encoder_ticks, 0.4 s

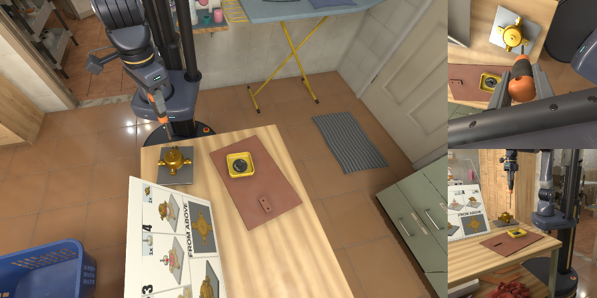R joints -25 11 78 0 88 -113, 409 166 1129, 3 2 -100, -67 -74 -4, 31. Torso joints 462. Base. Camera 774 362 1507, -53 -3 -84, -7 100 0
1762,2175,2940,2052,3053,766,31,462,0,0,2048

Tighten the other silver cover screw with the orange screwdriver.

1759,2186,2954,2053,3051,270,22,462,0,0,2048
